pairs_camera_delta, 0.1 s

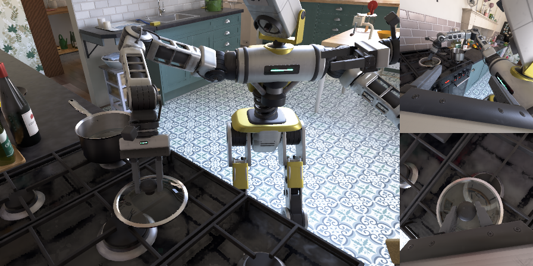R -120 127 678, 7 100 5, -100 7 -4, 40. L 348 -195 765, -97 10 23, 16 -48 86, 110. Camera 1446, -4 -86 -51

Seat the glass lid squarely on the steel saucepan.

R: position x=-4 y=-29 z=-11 rotation rx=+0.1 ry=+2.6 rz=+1.5 grip=-10 | L: position x=+0 y=+0 z=+0
